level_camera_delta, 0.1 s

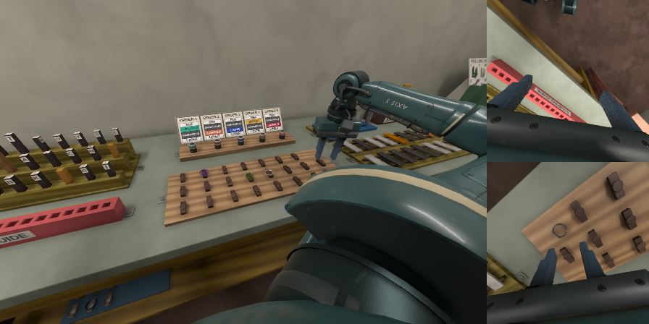R 267 283 443, 0 100 1, -100 0 6, 38. L -426 126 36, 0 100 0, -67 0 -74, 110. Base. Head -48 35. Camera 333, 0 57 82, 100 0 0

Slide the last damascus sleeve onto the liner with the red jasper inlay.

R508513479499500500500 L500500500 B500500500
